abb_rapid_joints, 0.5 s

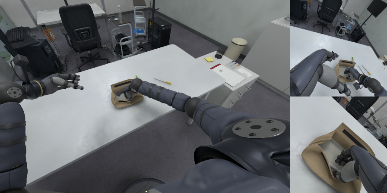R joints 40 28 -49 72 30 -54 33, 642 -204 16, -4 3 -100, 100 5 -4, 22, tips 15 29 124, 21 65 125, 4 65 125, -13 66 122, -27 68 109. L joints 39 13 -19 95 52 -74 60, 615 21 296, -8 -87 -48, -97 -4 24, 96, tips 15 12 123, 21 -106 124, 4 -106 125, -13 -107 122, -28 -104 102. Torso joints 721. Camera 117 -38 678, 56 -32 -76, -49 -87 0
T_ROB_R: MoveAbsJ [39.9,28.3,-49.3,71.9,30.1,-54.5,33.0], vmax, fine, tool0;
T_ROB_R: g_MoveTo 21.5;
T_ROB_R: Set_thumb [14.7,28.5,124.1];
T_ROB_R: Set_index [21.2,65.4,125.4];
T_ROB_R: Set_middle [4.2,64.8,125.0];
T_ROB_R: Set_ring [-12.9,65.6,121.8];
T_ROB_R: Set_little [-27.2,68.0,108.7];
T_ROB_L: MoveAbsJ [38.7,12.9,-18.8,94.9,51.8,-73.5,60.3], vmax, fine, tool0;
T_ROB_L: g_MoveTo 96.0;
T_ROB_L: Set_thumb [15.0,12.0,123.1];
T_ROB_L: Set_index [21.1,-105.6,124.2];
T_ROB_L: Set_middle [4.0,-106.2,125.3];
T_ROB_L: Set_ring [-12.6,-106.9,121.5];
T_ROB_L: Set_little [-28.2,-104.4,102.2];
Set_torso [720.8];

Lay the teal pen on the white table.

T_ROB_R: MoveAbsJ [40.3,27.6,-49.4,70.1,30.3,-53.8,32.2], vmax, fine, tool0;
T_ROB_R: g_MoveTo 4.3;
T_ROB_R: Set_thumb [15.0,37.2,124.4];
T_ROB_R: Set_index [21.2,55.5,125.5];
T_ROB_R: Set_middle [4.2,56.3,125.1];
T_ROB_R: Set_ring [-12.9,53.7,121.9];
T_ROB_R: Set_little [-27.3,59.8,108.8];
T_ROB_L: MoveAbsJ [38.8,12.9,-18.8,94.7,51.8,-73.5,60.2], vmax, fine, tool0;
